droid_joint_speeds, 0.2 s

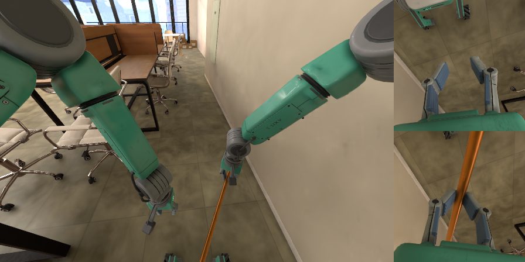R joints 118 5 31 110 109 31 -76, 425 -132 815, 1 0 -100, 41 91 0, 14. L joints 118 -6 29 126 77 24 -56, 307 112 788, 0 0 -100, 0 100 0, 40. Torso joints 318. Base. Head 0 40. Camera 126 0 1331, 76 0 -65, 0 -100 0

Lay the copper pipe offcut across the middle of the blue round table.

[0.00, 0.00, 0.00, 0.00, 0.00, 0.00, 0.01, 1.00, 0.00, 0.00, 0.00, 0.00, -0.01, 0.00, 0.01, 0.65, 0.000, 0.120, -0.002, 0.01, 0.00, 0.00]
